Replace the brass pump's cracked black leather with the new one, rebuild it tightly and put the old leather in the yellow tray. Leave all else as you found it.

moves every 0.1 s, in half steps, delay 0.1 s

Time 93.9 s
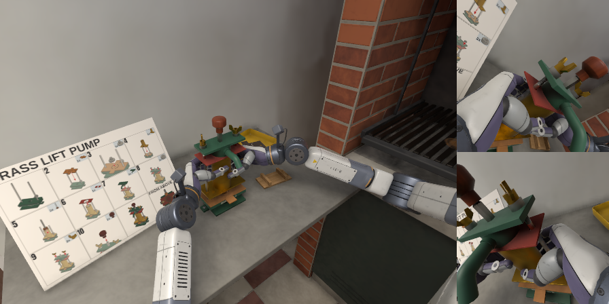C534 R493622402420540455450497586049t515515624i520580625m503578625r487573621l472576609e620626376 L488613398579504561561502421051t514486624i520420625m503420625r486420622l473424609e473642272

R500506494 L505504494
R500508494 L505506494
R500508494t507543485m502489498r499498500 L505506494
R500508494 L505506494
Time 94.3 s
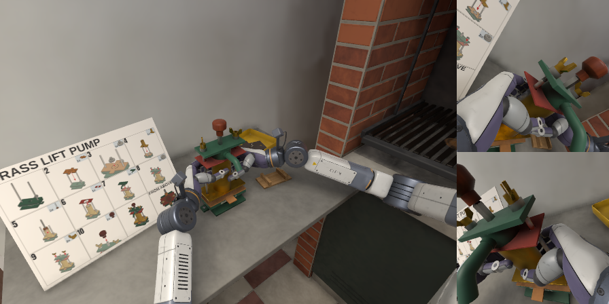C534 R493625402420540455450497586049t515515624i520580625m503578625r487573621l472576609e620627375 L488616398579504561561502421051t514486624i520420625m503420625r486420622l473424609e473643272

R500508494 L505506494
R498510494i501473494r500500501 L505510496
R498512494498502501500 L505512496499502498500
R498514494 L505514496
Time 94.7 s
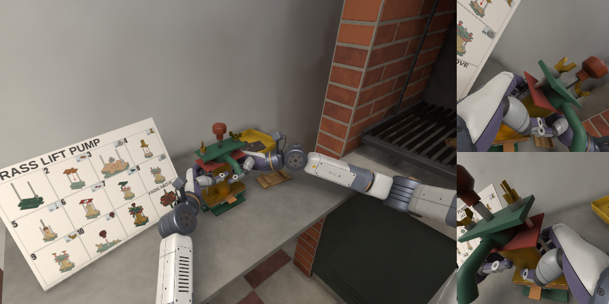C534 R493628402420540455450498586049t515515624i520580625m504578625r486573622l472576609e620628375 L488619398579504561561502421051t514486624i520420625m503420625r486420622l473424609e474644271

R498514494r500502500 L503512497
L505508496
R498508494r500499500 L505508496
Rt505542486r502494499
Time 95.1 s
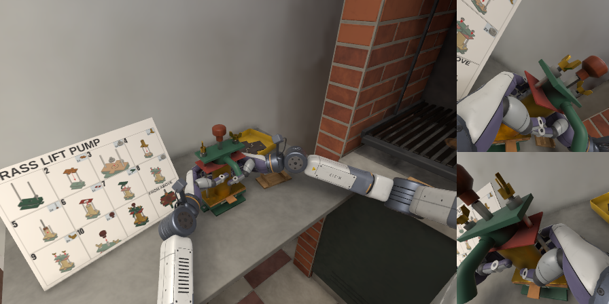C534 R493629402420539455450498587049t516515624i522581626m505579625r486575622l472576609e620629374 L488620398580503561561502420051t515486624i520419625m503419625r486420622l473424609e475644271

hold
Rr501500500
R496510495t502523496i499486498m500494499 L505508496t503477496i500513499m500508499r501503500
R498508494t499500500i499500500m499500500r499500500 L503508495t499500500i500501500m500501500r500501500
R499508496t500498500i500502500m500502500r499502500l500502500 L503506495t500502500i500498500m500498500r500498500l500498500
R501506496t500497499i500504500m500504500r499504500l500505500 L500504494t500504500i500497500m500496500r499496500l500495500
R501504498t500489499i500510500m500510500r500513500l500512500 Lt501512499i500491500m500491500r500490500l500488500
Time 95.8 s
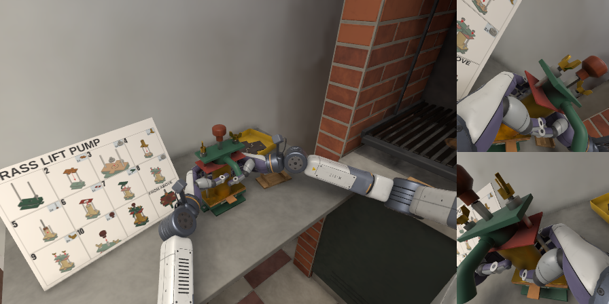C534 R493629402419539455450498587052t516513624i521582626m504579625r487573622l472576609e620629374 L488620398579503561561502420054t515487624i520418626m503418626r486419622l473424609e475644271

R504500499t499478499i500521499m500523500r501523500l500518497 L498504494t500521499i501478498m501478499r501482499l500479496
Rt499479499m500522500r501523500l500519495 L497502497t500520499i501481499m501479499r501482499l500481493
R502498501i500507499m500513499r501516499 L497498497i500492499m500489499r501489500l500488494
R511500507498502501500t500496500i500502500r500509499l500506497 L488498493499502502500i500499500m500499500r501494500
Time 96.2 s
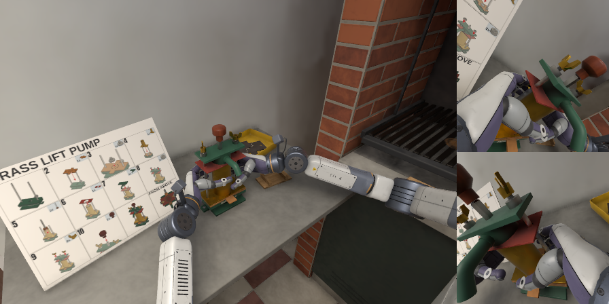C534 R494629402420539455450498587094t516493624i521602625m504601626r487596622l472596606e621629374 L488620397580503560560501420096t515507624i521396624m504397625r487401621l473403606e475644270

R525500520495502506500l500503498 L472498484495502506500t500499500
R539496532495500506500t500501501r500502500 L454492474489504512500t500499500r500499500
R545482536496496501500 L446478468482506522500
R545454536504488493500l500501500 L449458470477510534500e423430488
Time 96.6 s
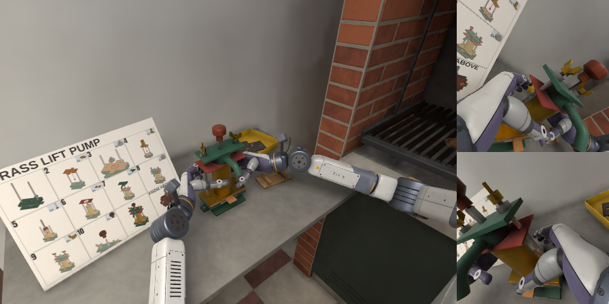C534 R498629405418536455451499587096t516488623i521604625m504605625r487605621l472602603e624628374 L483620394580508559559501419096t515510623i521395624m504396625r488395621l473400605e471643268

R539422530511480482500 L459446475475512541500
R532400528519474473500 L471440482474512544500
R528398523524472468500 L476440484474512544500
R525406520525474467500 L479442486476512543500
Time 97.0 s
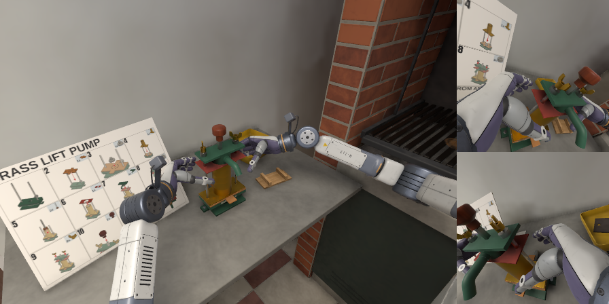C534 R505617411428546449442499581096t515489623i521604625m504605625r487605622l472603603e625618379 L475612389579536550553501415096t515511623i521395624m504396625r487395622l473400605e458628268

R519418513528478468500 L481444487476514545500
R513432509532480467500 L488448489476514545500
R509444503534482467500 L491448492479514546500
R509450501536484466500 L496452493479514546500
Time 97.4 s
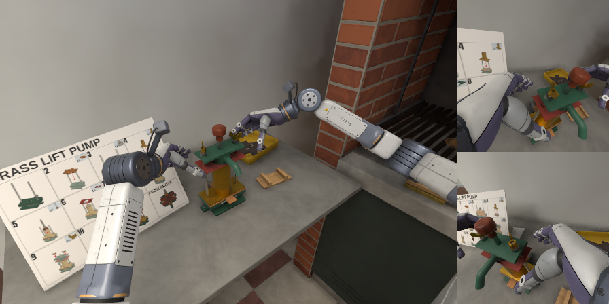C534 R510602414448569450430499571096t515489623i521604625m504605625r487605622l472603603e620603386 L471603386568564536546501411096t515511623i521395624m504396625r487395622l473400605e451612273

R505456496538486467500 L500456494481514548500
R505458494538486467500 L502458493481514548500
R504460493538486467500 L504460493481514548500
R502464485538486467500 L506460494483516547500
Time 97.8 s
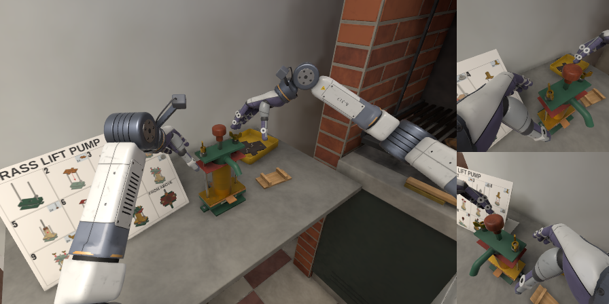C534 R512594414469588465423498563096t515489623i521604625m504605625r487605622l472603603e614591388 L470595384548585521537502407096t515511623i521395624m504396625r487395622l473400605e449597280

R499466471537484470500 L510466493485520546500
R494470454536482474500 L514468490486526544500
R490474434533480477500 L519472486490530541500
R488482428526482484500 L523476485492534536500
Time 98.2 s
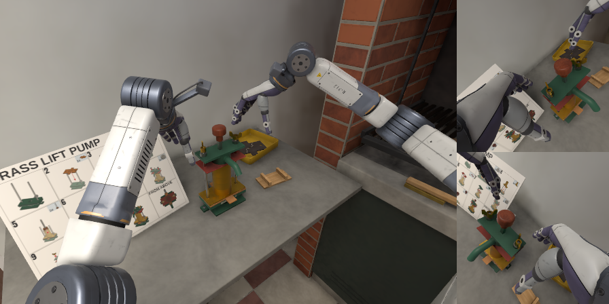C534 R513588410490598486416499555096t515489623i521604625m504605625r487605622l472603603e609581389 L471589382521597507524501403096t515511623i521395624m504396625r487395622l473400605e451585286

R490488434517486488500 L524482484495534531500
R493494456510492493500 L519488488496528522500
L510494493
R498500494
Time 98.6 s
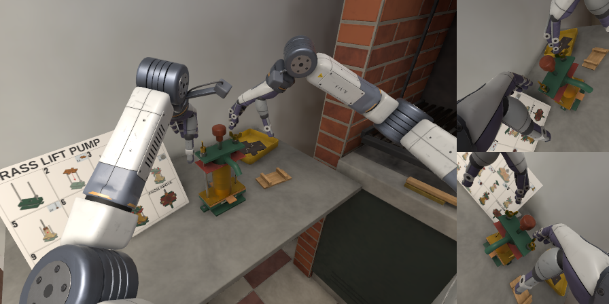C534 R512585400499600499412500547096t515489623i521604625m504605625r487605622l472603603e606577389 L474585379503600500505500400096t515511623i521395624m504396625r487395622l473400604e453580288

hold
R500498500500498500500
hold
R500500500
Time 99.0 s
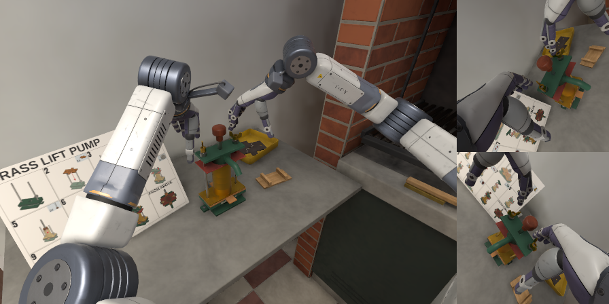C534 R511585398500600500411500546096t515489623i521604625m504605625r487605622l472603603e605577389 L474585379500600500501500400096t515511623i521395624m504396625r487395622l473400604e453580288

hold
hold
hold
R500502500
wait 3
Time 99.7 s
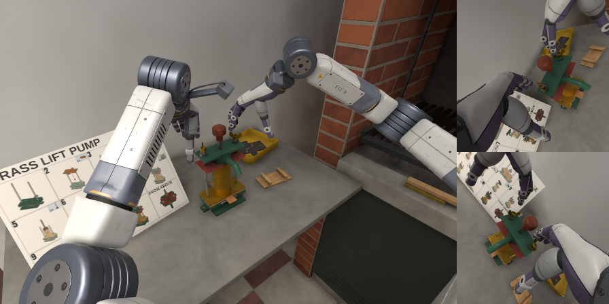C534 R511586398500600500411500545096t515489623i521604625m504605625r487605622l472603603e605577389 L474585379500600500501500400096t515511623i521395624m504396625r487395622l473399604e453580288

hold
Lm500507500r500502500
Lt500501500i498500500m500532494r500519500l500504502
Li496499500m501553472r501551486l503535504
Lt500501500i495499499m502548455r502560456l506558484
Lm501525462r502539448l505551459
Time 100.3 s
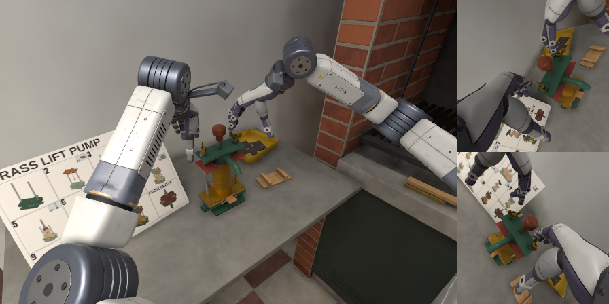C534 R511586398500600500411500545096t515489623i521604625m504605625r487605622l472603603e606577389 L474585379500600500502500400084t515512623i519395624m505431616r488421620l473411609e453580288

Lr501512466l502523454
Lm501502493l501504475
Lm501500495r501500498l501499491
Lr501500498l500499497
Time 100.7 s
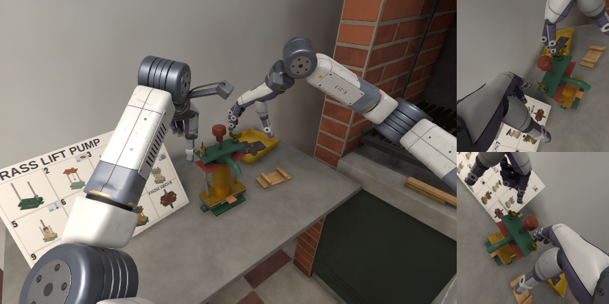C534 R511586398500600500411500545096t515489623i521604625m504605625r487605622l472603603e606577389 L474585379500600500502500400070t515512623i515398625m506456578r489460570l478462563e453580288

Ri499500500m499493500r500498500 Lm500500498r500500498l500499497
Ri497501500m500468494r500480500l501492504 Lr500500497
Rt500499500i495501499m501446473r501449486l504463505
Ri495501499m502452455r502440456l507440485
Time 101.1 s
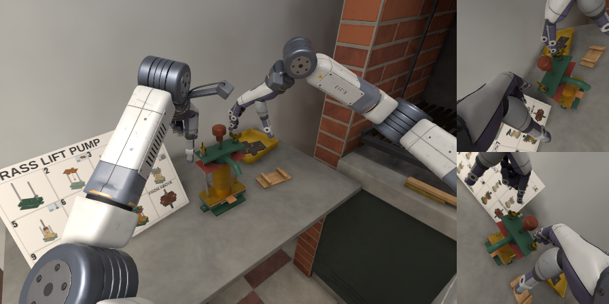C534 R511586398500600500411500545094t515489623i520604625m504592624r487599622l472601604e606577389 L474585379500600500502500400070t515512623i515398625m506456574r490460568l478461560e453580288

Rm503475462r502462448l506448457
Rt500499500r501488466l503476456
Rm500498493
Rm500499495r500500498l500502491
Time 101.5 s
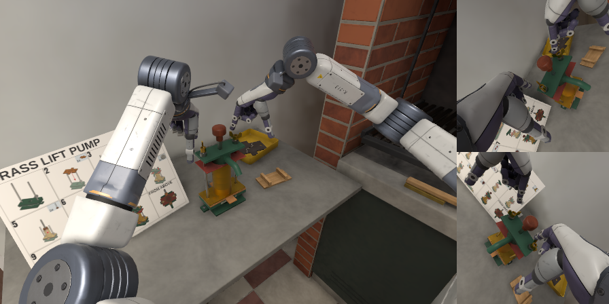C534 R511586398500600500411500545070t515488623i515602625m506544579r490540571l479537569e606577389 L474585379500600500501500400070t515512623i515398625m506456574r490460566l478461559e453580288

Rt500506501i500494500r500500496l500501496 Lt500495501i500505500
R496500501t500512501i500488500 L501502504t500489501i500511500
R494502502500502500500t500515501i500488500 L500506508t500485501
R492504502t500505501i500497501 L501508510t500488500i500506498
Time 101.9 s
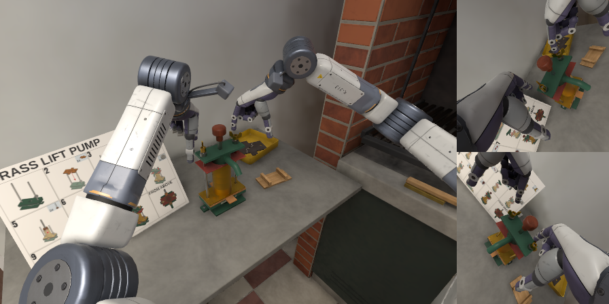C534 R511586398500600500411500545059t516495624i515595625m506543574r490540567l478539560e605577389 L474585379500600500502500400060t515506624i515405627m506456574r490460566l478461559e453580288

R493506504t500520500i501482500m500500498r500501498l501500498 L500510508t500494500i500501500
R493510504t499504500i500495500m500501500r500500499l501500500 L502510506t501480499i501518500m500500498r500499498l501500498
R493512504t500518499i501482499m500500498r500500498l501500498 L500512506t500499500i500502500m500500501r500499500l501500500e499502498
R493516504t500494499i499508499m500500501r500500501l500500501 L500516508m500500501e500504500
